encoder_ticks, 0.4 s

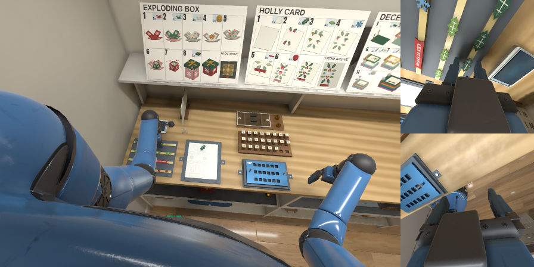R joints 19 18 79 0 -97 -19, 521 -367 117, 0 0 -100, 0 -100 0, 94. L joints 29 16 64 0 -81 95, 469 429 22, 0 0 -100, 83 55 0, 37. Torso joints 814. Base. Head 23 58. Camera 94 27 919, 49 21 -85, 39 -92 0
2264,2252,2948,2048,944,1832,94,2374,2232,2781,2047,1131,3127,37,814,0,0,2048,2308,2707

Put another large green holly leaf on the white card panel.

2264,2252,2948,2048,944,1832,94,2374,2232,2781,2047,1131,3128,2,814,0,0,2048,2307,2707
